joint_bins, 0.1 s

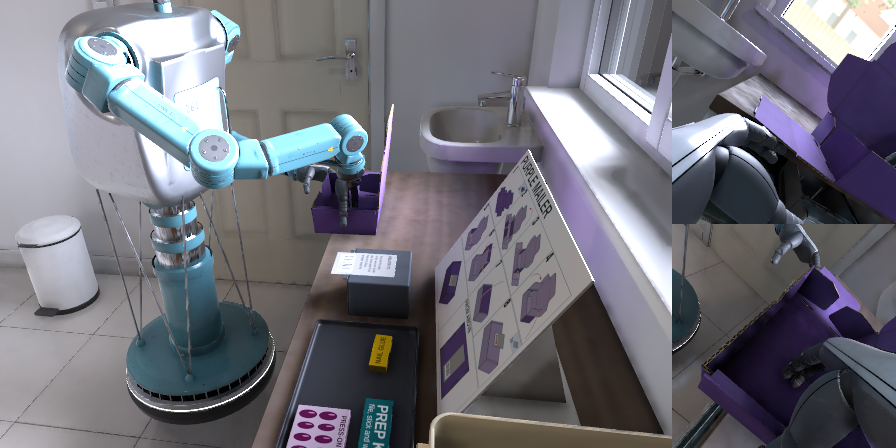R joints 64 9 -57 66 64 -83 -55, 525 -43 31, 5 -28 -96, -15 95 -28, 87, tips 15 -4 124, 21 98 125, 4 98 125. L joints -22 9 7 99 123 -31 -35, 380 202 -12, 48 -86 -18, -87 -49 0, 87, tips 15 5 124, 22 -98 126, 4 -98 125. Torso joints 266. Base. Camera 870 -1091 586, -30 84 -46, 95 32 -4

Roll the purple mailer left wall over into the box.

128 128 128 128 128 128 128 248 128 128 128 128 128 128 128 128 128 124 137 124 141 121 137 138 233 128 128 128 128 128 128 128 128 128 128 128 128 128
